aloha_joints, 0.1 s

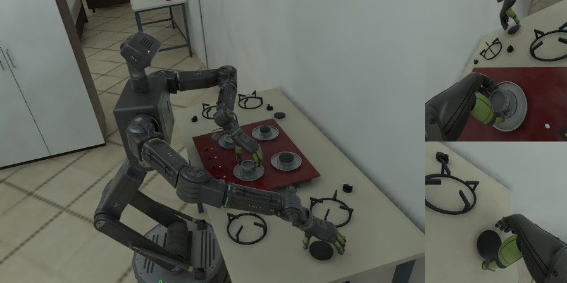R joints 85 56 -106 52 103 -36 -5, 620 -503 33, 0 0 -100, 100 -2 0, 86, tips 15 -3 124, 21 97 126, 4 97 125, -13 98 122, -28 98 106. L joints 89 7 -98 106 51 -71 77, 414 -121 91, -1 0 -100, -86 52 1, 53, tips 15 -12 125, 21 -81 125, 4 -81 126, -13 -74 122, -27 -76 109. Torso joints 397. Base. Camera 374 -1249 983, -7 83 -56, 99 0 -11
[1.555, 0.122, -1.709, 1.847, 0.890, -1.234, 1.336, 0.55, 0.015, -0.012, 0.125, 0.021, -0.081, 0.125, 0.004, -0.081, 0.126, -0.013, -0.074, 0.122, -0.027, -0.076, 0.109, 1.486, 0.972, -1.844, 0.911, 1.805, -0.621, -0.093, 0.89, 0.015, -0.003, 0.124, 0.021, 0.097, 0.126, 0.004, 0.097, 0.125, -0.013, 0.098, 0.122, -0.028, 0.098, 0.106, 0.397, 0.000, 0.000, 0.000]

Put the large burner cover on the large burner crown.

[1.536, 0.123, -1.722, 1.844, 0.864, -1.226, 1.343, 0.40, 0.016, -0.030, 0.123, 0.021, -0.070, 0.124, 0.004, -0.074, 0.124, -0.013, -0.074, 0.122, -0.027, -0.076, 0.109, 1.445, 0.957, -1.828, 0.885, 1.817, -0.594, -0.113, 0.89, 0.015, -0.003, 0.124, 0.021, 0.097, 0.126, 0.004, 0.098, 0.125, -0.013, 0.098, 0.122, -0.028, 0.098, 0.106, 0.397, 0.000, 0.000, 0.000]
